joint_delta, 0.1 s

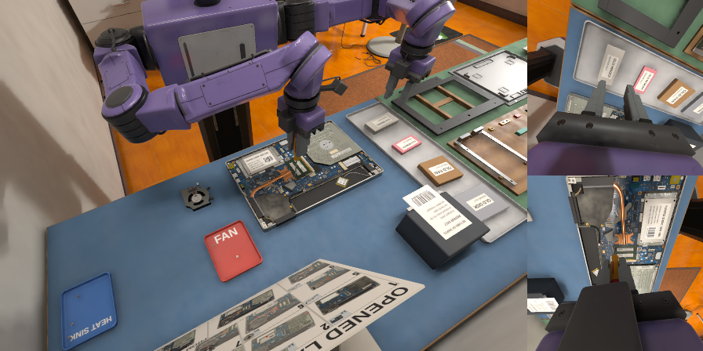R joints 91 0 105 80 -44 -132 -160, 445 98 935, 0 0 -100, -95 -31 0, 16. L joints 106 101 90 124 -34 -133 5, 350 429 922, 0 0 -100, 93 37 0, 34. Torso joints 632. Base. Camera 846 -97 1390, -60 16 -78, 31 95 -4

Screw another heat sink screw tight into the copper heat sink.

R500500499499501499500484 L500499500500500500500500 B500500500
